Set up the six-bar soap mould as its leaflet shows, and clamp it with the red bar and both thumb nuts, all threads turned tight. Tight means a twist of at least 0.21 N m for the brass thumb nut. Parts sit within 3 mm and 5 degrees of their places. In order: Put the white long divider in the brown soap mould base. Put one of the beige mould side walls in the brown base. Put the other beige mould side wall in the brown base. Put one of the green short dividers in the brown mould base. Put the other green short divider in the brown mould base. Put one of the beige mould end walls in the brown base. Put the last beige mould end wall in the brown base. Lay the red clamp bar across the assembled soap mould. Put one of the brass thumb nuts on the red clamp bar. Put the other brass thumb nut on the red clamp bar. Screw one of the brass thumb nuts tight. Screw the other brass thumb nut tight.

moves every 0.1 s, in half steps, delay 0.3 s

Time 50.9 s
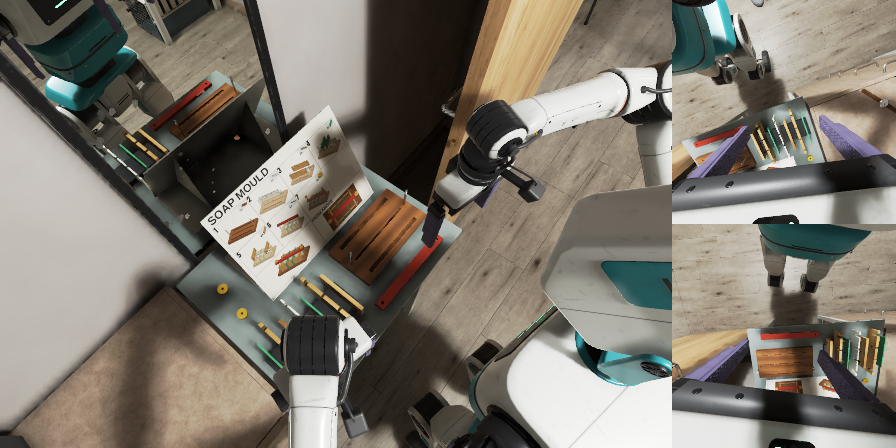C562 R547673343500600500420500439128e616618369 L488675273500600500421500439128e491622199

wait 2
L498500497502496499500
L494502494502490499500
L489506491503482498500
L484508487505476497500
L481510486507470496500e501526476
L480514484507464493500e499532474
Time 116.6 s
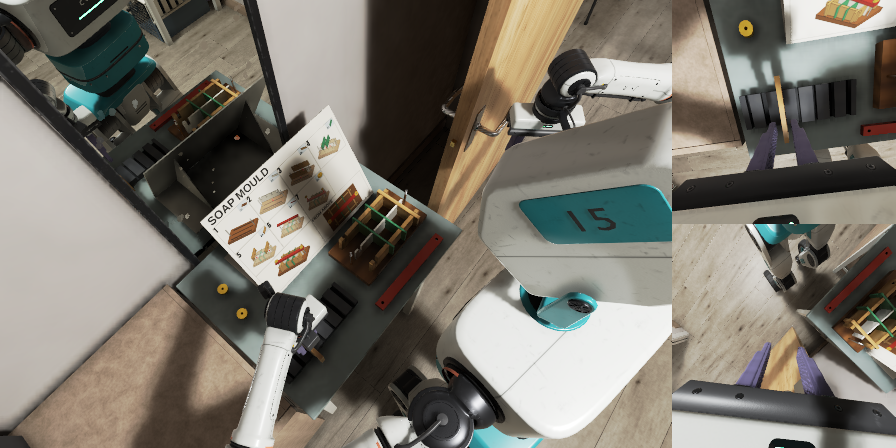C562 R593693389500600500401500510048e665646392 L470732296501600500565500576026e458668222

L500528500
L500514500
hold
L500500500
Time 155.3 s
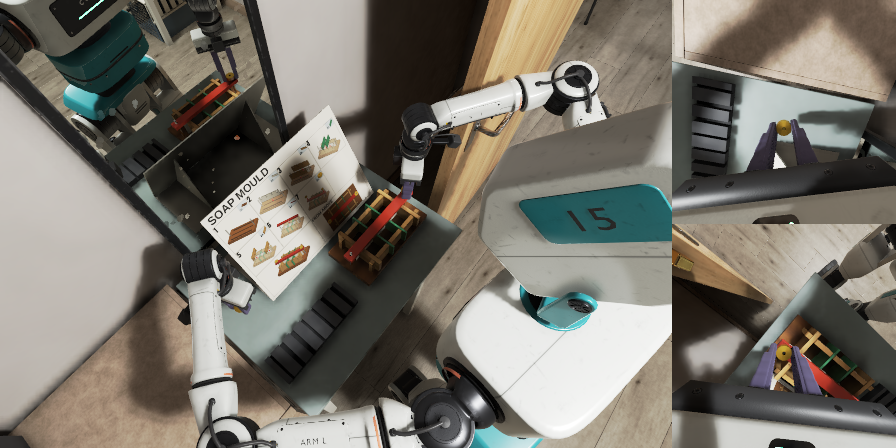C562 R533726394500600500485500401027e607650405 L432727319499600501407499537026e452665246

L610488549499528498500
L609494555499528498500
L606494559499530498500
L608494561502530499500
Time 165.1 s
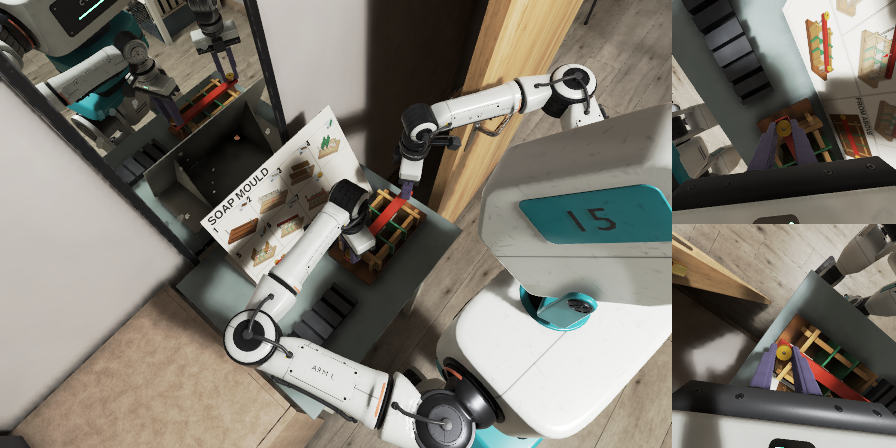C562 R533727394500600500470500405027e607653405 L496727350500600500455500590025e457662285

R500500500500618500500 L500500500500616500500
R500500500500618500500 L500500500500618500500
R500500500500616500500e495486496 L500500500500618500500
R500500500500616500500 L501500502500616500500
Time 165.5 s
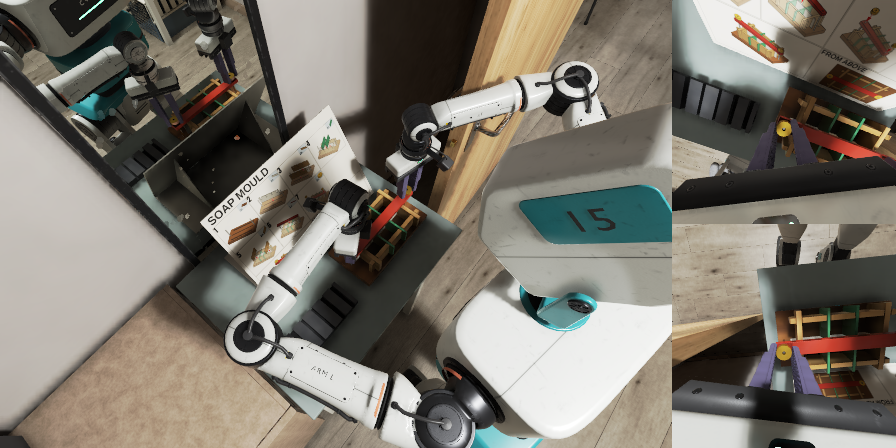C562 R533727394500600500408500460027e607650405 L496727349500600500538500592025e457664285

R500500500500618500500 L501500502500616500500
R500500500500618500500e497484495 L501500502500618500500
R500500500500616500500 L501500502500618500500
R500500500500616500500 L501500502500616500500
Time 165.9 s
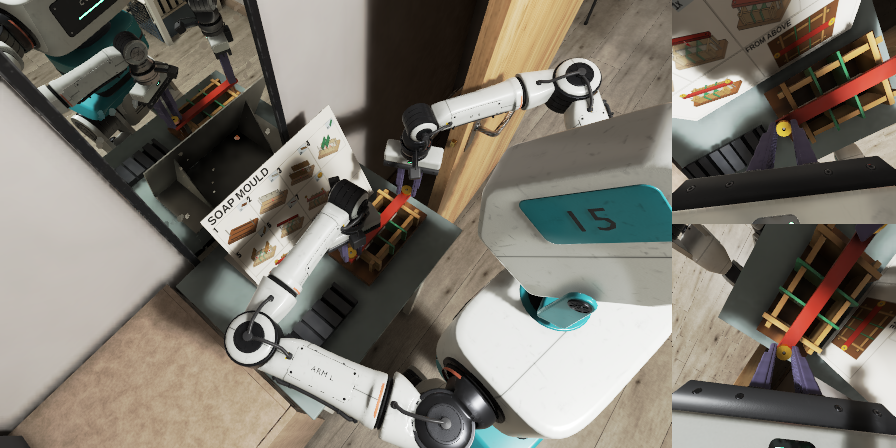C562 R533727394500600500412500547027e607648404 L496727349500600500596500528025e457665285

R500500500500618500500e496482493 L501500502500616500500
R500500500500618500500 L501500502500618500500e499496498
R500500500500616500500 L501500502500618500500
R498500501500616500500 L503500501500618500500
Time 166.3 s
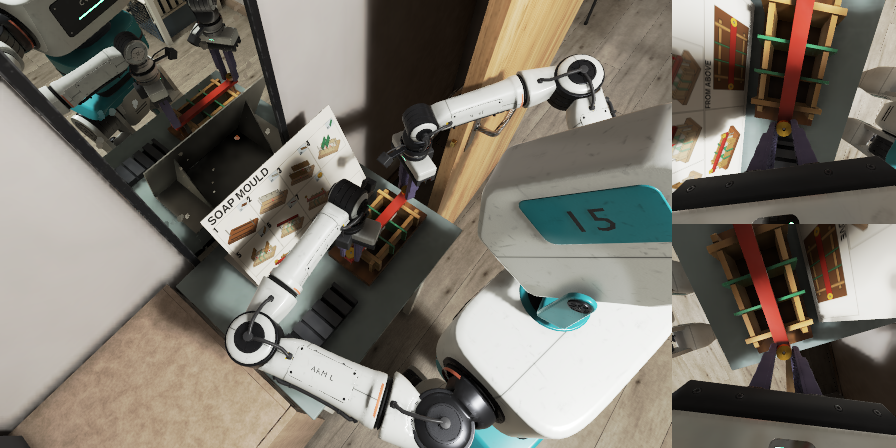C562 R533727394500600500481500598027e606644403 L496727349500600500582500443025e457665285

R498500501500618500500 L503500501500618500500
R498500501500618500500e496478491 L503500501500616500500
R500500500500616500500 L503500501500616500500
R500500500500616500500 L503500501500618500500
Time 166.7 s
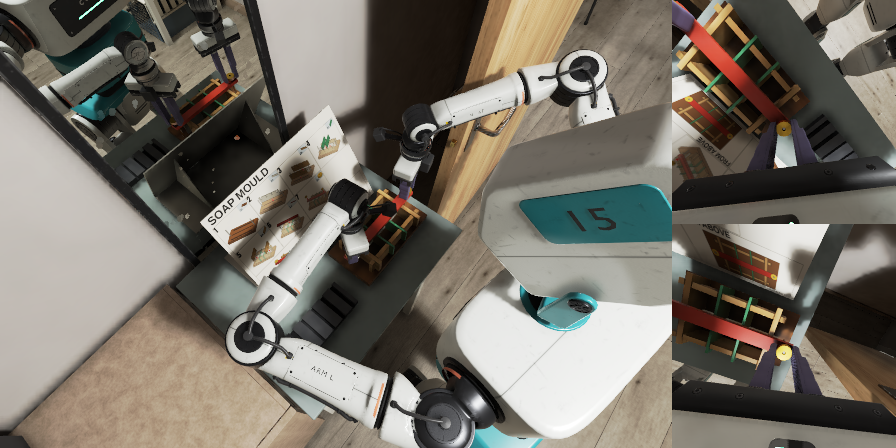C562 R533727394500600500565500576027e606641402 L496727349500600500506500400025e457665286

R500500500500618500500 L502500499500618500500
R500500500500618500500 L502500499500618500500
R500500500500616500500e490474485 L502500499500618500500
R500500500500610500510 L502500499500610500512
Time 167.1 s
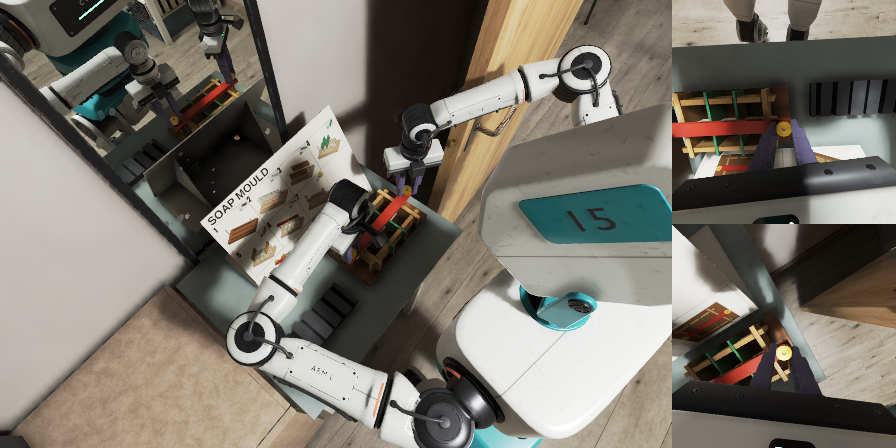C562 R533727394500600500600500498027e604636400 L496728350500600500426500432025e457666286

R500500500500578500500 L502500499500576500500
R500500500500538500500 L502500499500538500500e500494500
R500500500500506500500 L502500499500506500500
R500500500500478500500 L502500499500480500500
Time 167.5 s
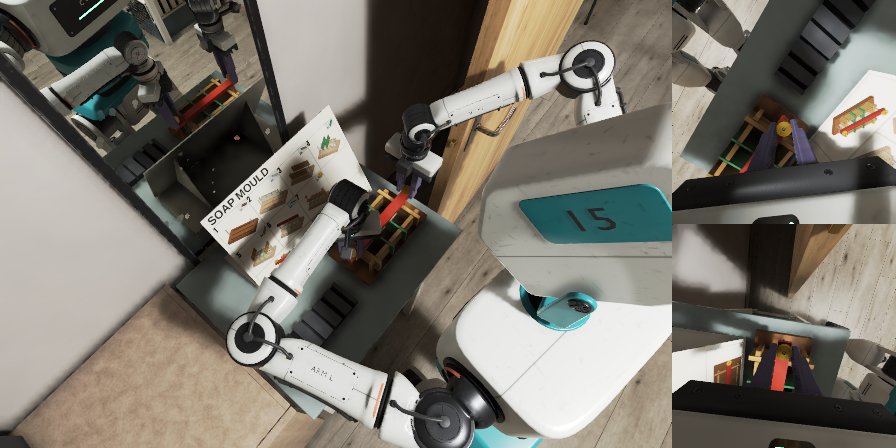C562 R533727394500600500565500424029e603631397 L496728350500600500400500509025e457667286

R500500500500438500500 L500500500500438500500
R500500500500402500500 L498500501500402500500
R501500502500386500500 L498500501500386500500
R501500502500382500500 L500500500500382500500
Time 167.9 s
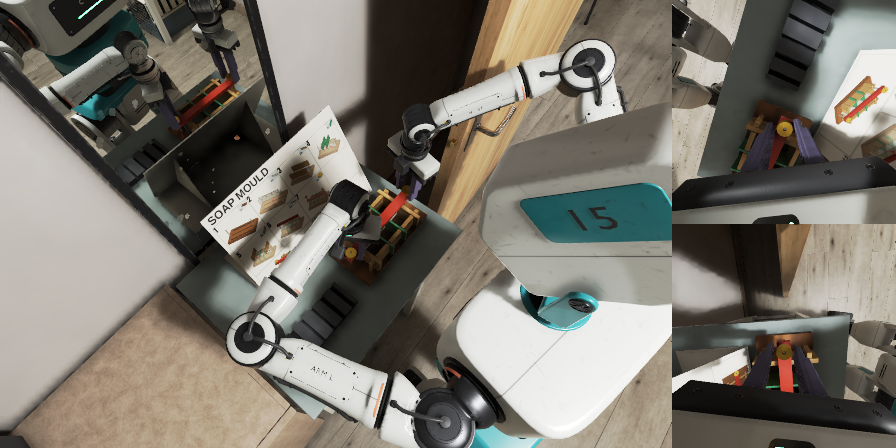C562 R533727394500600500568500427037e603632398 L496728349500600500400500505037e457666285

R500500500501382502500e503514505 L500500500500382500500e500494500
R499500498501384502500 L500500500500384500500
R500498500500384500500 L500498500500384500500
R501500502500384500500 L500500500499384498500
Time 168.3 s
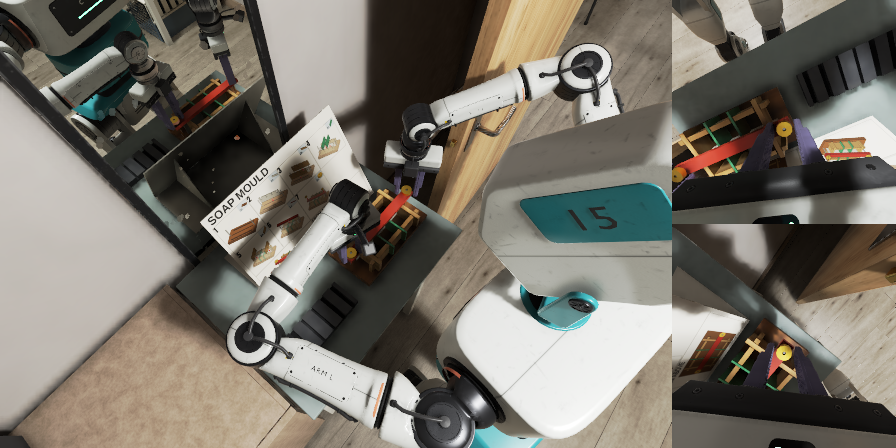C562 R533727394500600500600500505037e605637400 L496728350499600500431500427037e457666286

R500502500500384500500 L500502500502382499500
R499500498500382500500 L500500500500382500500
R500500500500382500500e501512504 L500500500500384500500e499492498
R500502500500384500500 L500500500500384500500
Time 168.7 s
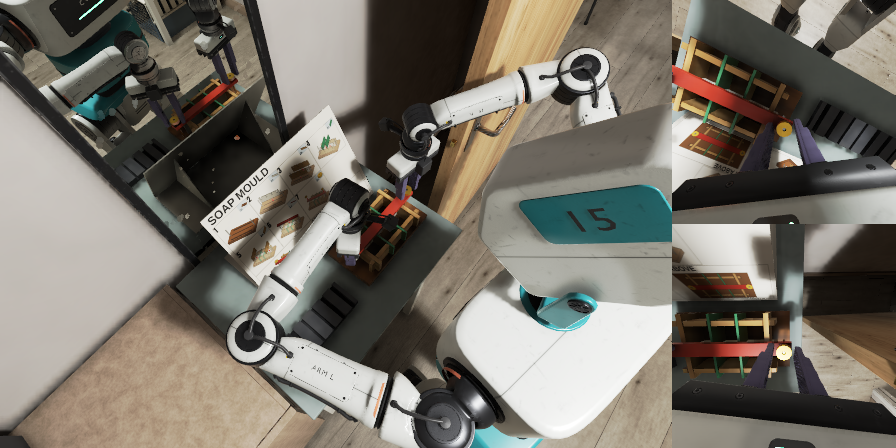C562 R533727394500600500560500580037e606642402 L496728350500600499513499401037e457666286

R500500500500384500500 L501500497500384500500
R500500500500384500500 L500500500500382500500
R500500500500384500500 L500500500500382500500
R500500500500382500500 L500500500500384500500
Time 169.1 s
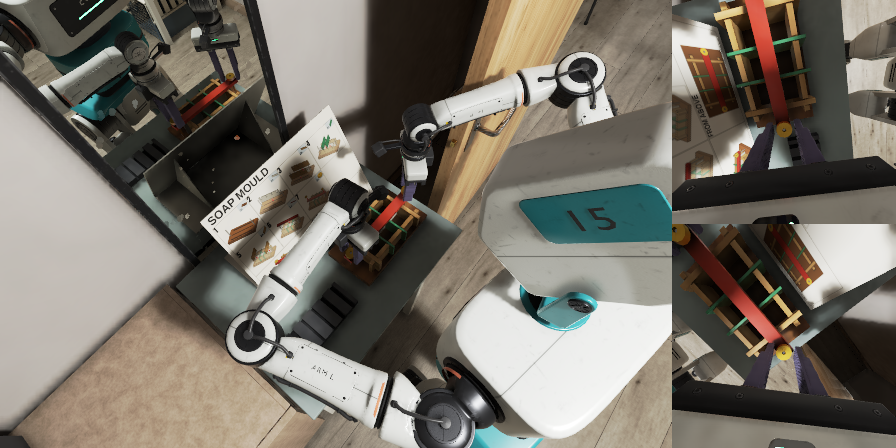C562 R533727394500600500475500597037e606645403 L496728350500600500585500448037e457665285

R500500500500382500500e499510503 L500500500500384500500
R500500500500384500500 L500500500500384500500
R500500500500384500500 L500500500500384500500
R500500500499384498500 L500500500500382500500e501492502
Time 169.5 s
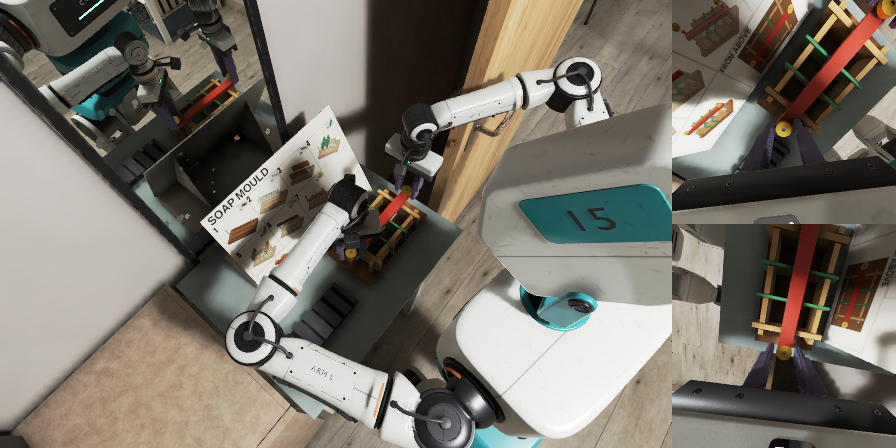C562 R533727394500600500409500540037e607649405 L496728349501600500594500534037e457665285

R500500500500384500500 L500500500500382500500
R500500500500382500500 L500500500500384500500
R502502499502382499500 L500500500500384500500
R498500501500390500484 L500500500500390500484
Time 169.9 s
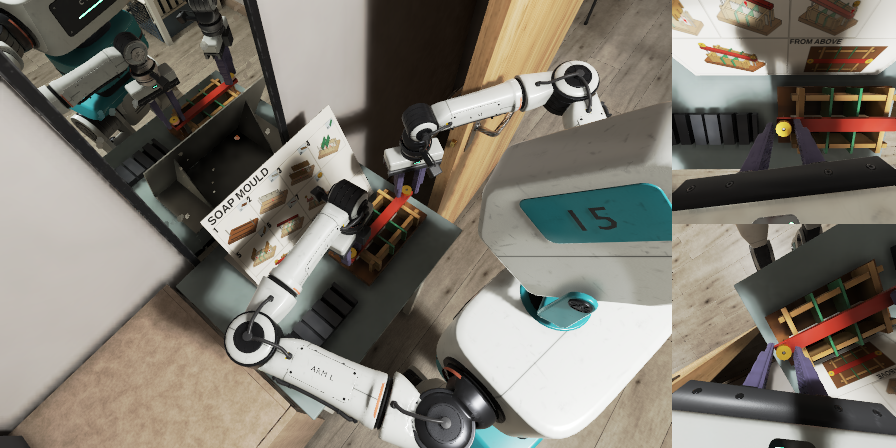C562 R533727394500600500411500455037e607651405 L496727350500600500532500595037e457663285

R500500500500424500500 L500500500498422501500e501492502
R500500500500460500500e501496497 L500500500498460501500
R500500500500484500500 L500498500500484500500
hold
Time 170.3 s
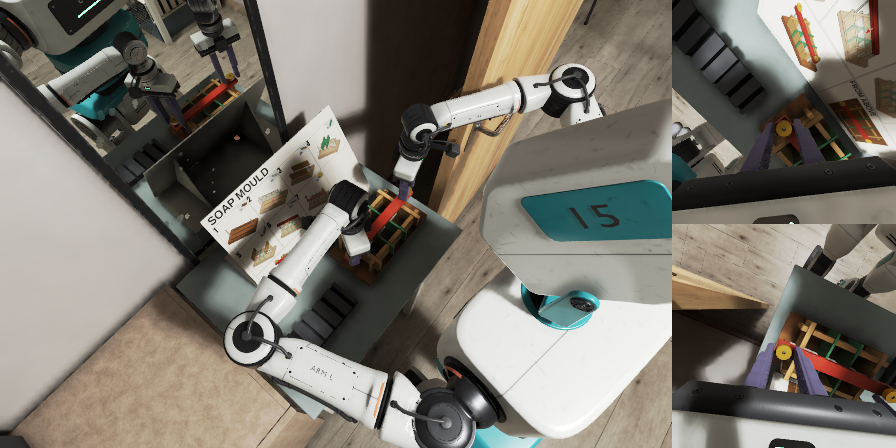C562 R533727394500600500474500404037e607654406 L496728349500600501452500588036e457663285

hold
R500498500500500500492 L500498500500502500494
hold
L500498500500500500500
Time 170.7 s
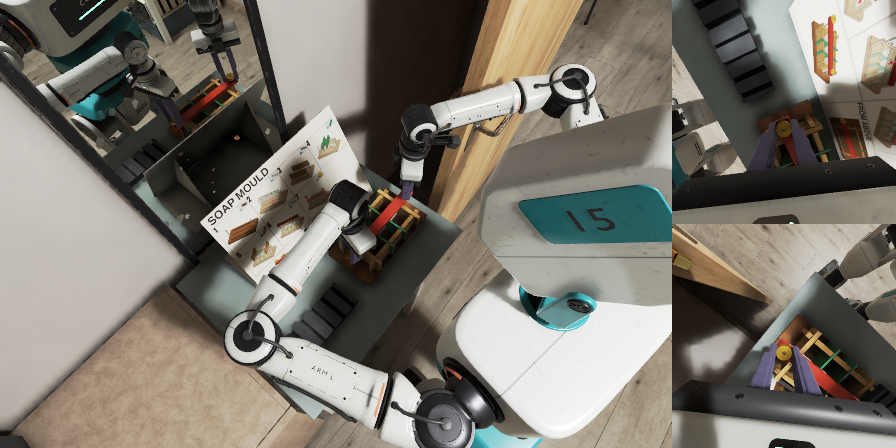C562 R533727394500600500485500401027e607653405 L496728349500600500442500581025e457663285

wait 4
R500496500
L500496500
hold
hold
R500496500500510500500 L500496500500510500500
R500496500500526500500 L500496500500526500500
R500496500500562500500 L502498499500562500500
R500496500500598500500 L502498499500598500500
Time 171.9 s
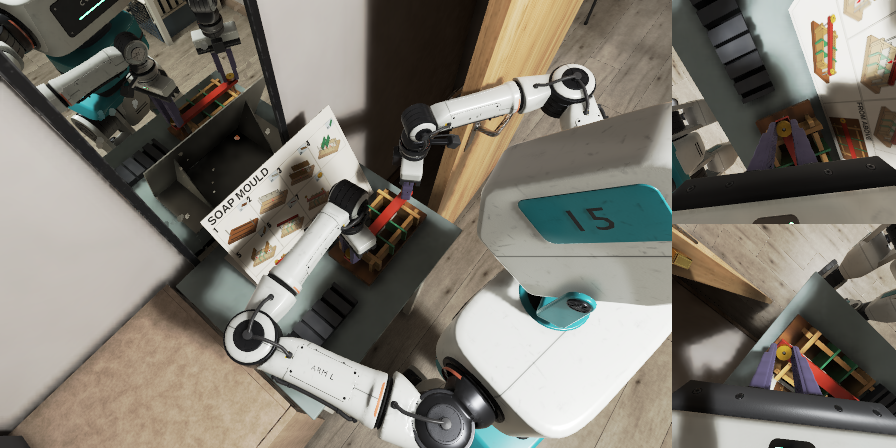C562 R533727394500600500484500401027e607653405 L496728350500600500443500582025e457663285

R501496497500614500500 L502496499500614500500
R501496497500616500500e498484497 L502496499500616500500
R499496498502616499500 L500498500500616500500
R500496500502618499500 L500498500500618500500
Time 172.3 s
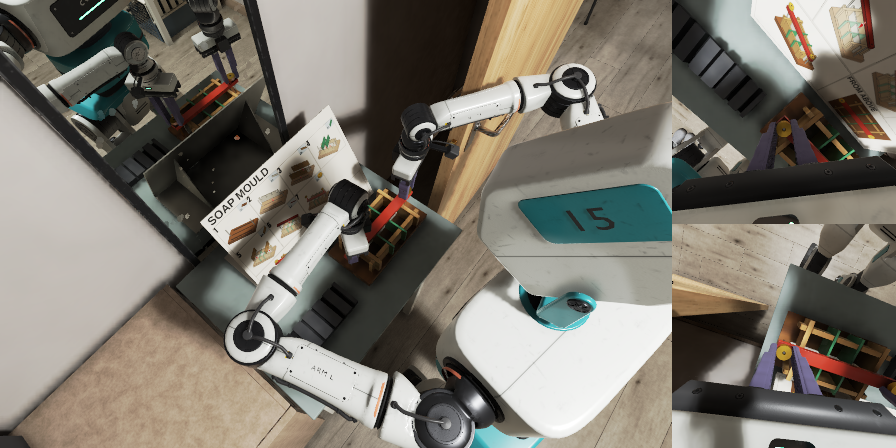C562 R533727394500600500434500425027e607652405 L496728350500600500495500600025e457664285

R499498498500618500500 L500498500500618500500
R500498500500616500500e499484496 L502498499500616500500e501496502
R500496500500616500500 L502498499500616500500
R501496497500618500500 L502496499500618500500
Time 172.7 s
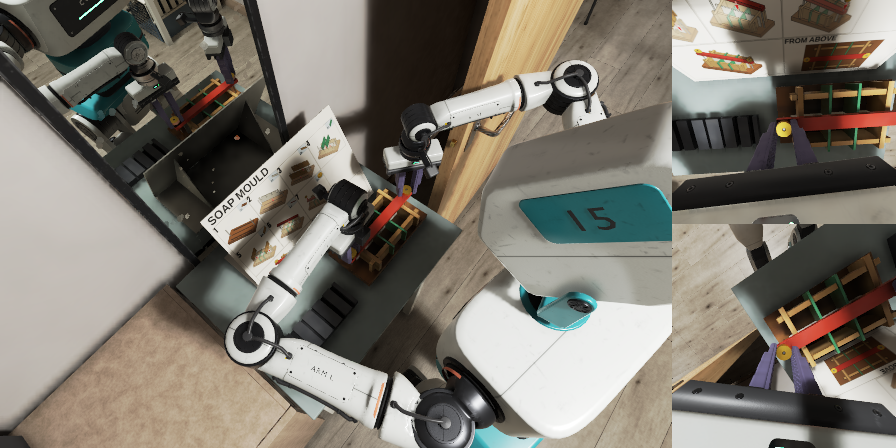C562 R533727394500600500400500504027e607649405 L496728350500600500575500566025e457665285

R501496497500618500500 L500496500500618500500
R501496497500616500500e496478493 L500496500500618500500
R500496500500616500500 L503498501500616500500
R500496500500618500500 L502498499500616500500
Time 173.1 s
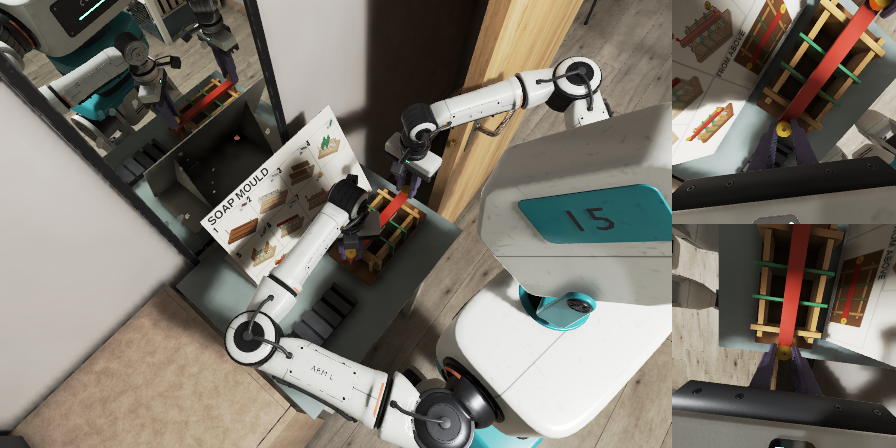C562 R533727394500600500441500580027e607646404 L496728349500600500599500483025e457665285

R499496498500618500500 L502496499500618500500
R499496498500616500500 L500496500500618500500
R500496500500616500500e496476491 L500498500500616500500
R502496499500618500500 L501498502500616500500
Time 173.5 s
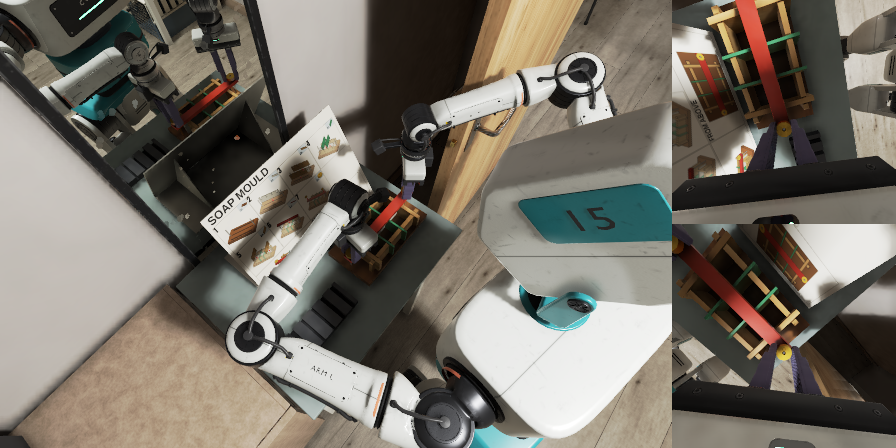C562 R533727394500600500525500597027e606643403 L496728350500600500549500413025e457666285

R502496499500618500500 L502496499500618500500e500494500
R500496500500616500500 L500496500500618500500
R500496500500616500500 L500496500500616500500
R500496500500618500500 L500498500500616500500
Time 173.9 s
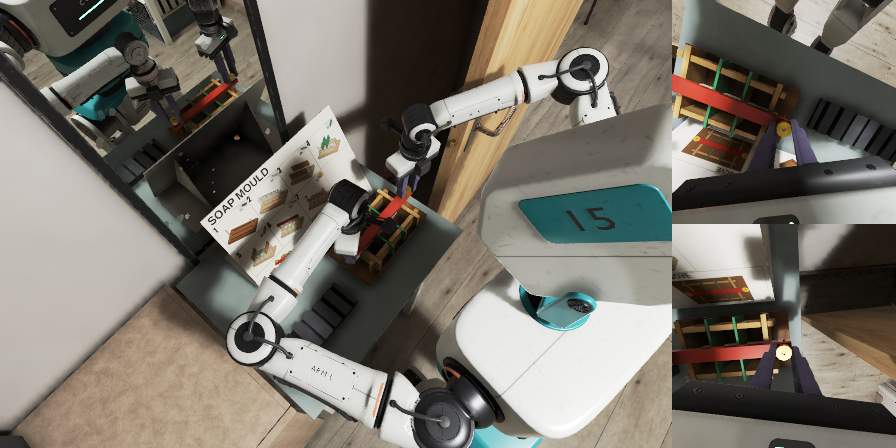C562 R533727394500600500591500541027e605638401 L496728350500600500463500407025e457666285

R502496499500618500500e490472485 L502498499500618500500
R502496499500610500510 L502496499500610500512
R500496500500576500500 L500496500500576500500
R500496500500538500500 L500496500500538500500
